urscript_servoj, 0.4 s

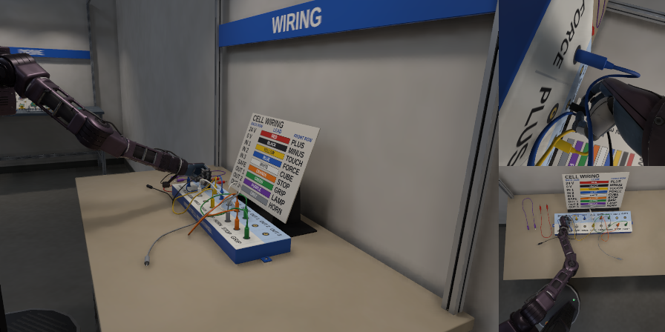R joints 9 53 -20 55 -33 -23 33, 449 -642 67, 9 -88 -47, 99 10 1, 2, tips 14 29 90, 16 48 92, 6 38 53, -9 37 47, -19 35 43. Torso joints 782. Base. Camera -717 -1291 481, 89 38 -25, 40 -92 3
servoj([0.1638, 0.9306, -0.3474, 0.9597, -0.5717, -0.3988, 0.5759])
rq_move(250)
set_thumb([0.014, 0.029, 0.090])
set_index([0.016, 0.048, 0.092])
set_middle([0.006, 0.038, 0.053])
set_ring([-0.009, 0.037, 0.047])
set_little([-0.019, 0.035, 0.043])
set_torso([0.782])
set_base([0.000, 0.000, 0.0000])

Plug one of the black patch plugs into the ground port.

servoj([0.1780, 0.8979, -0.3322, 0.9079, -0.6312, -0.3684, 0.5992])
rq_move(255)
set_thumb([0.017, 0.047, 0.080])
set_index([0.020, 0.029, 0.079])
set_little([-0.018, 0.036, 0.043])
set_base([0.000, 0.000, -0.0001])
